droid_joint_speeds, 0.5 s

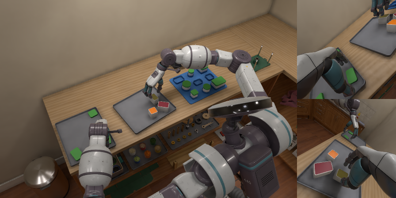R joints 129 33 -82 97 111 -66 -29, 713 52 88, -1 0 -100, -3 100 0, 44, tips 21 26 153, 34 91 155, 9 91 154. L joints 135 92 -91 122 84 -61 16, 619 448 54, 0 0 -100, -96 29 1, 93, tips 21 -2 153, 34 -114 155, 10 -115 155. Torso joints 274. Base. Camera -148 640 1248, 55 -35 -76, -55 -84 -1

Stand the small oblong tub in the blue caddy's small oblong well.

[-0.01, 0.00, -0.01, 0.01, -0.02, 0.00, -0.01, 0.63, 0.000, 0.000, 0.000, 0.000, 0.000, 0.000, 0.000, 0.000, 0.000, 0.00, 0.00, 0.00, 0.00, 0.00, 0.00, 0.00, 0.24, 0.000, -0.004, 0.000, 0.000, 0.000, 0.000, 0.000, 0.004, 0.000, 0.000, 0.000, 0.000, 0.000]
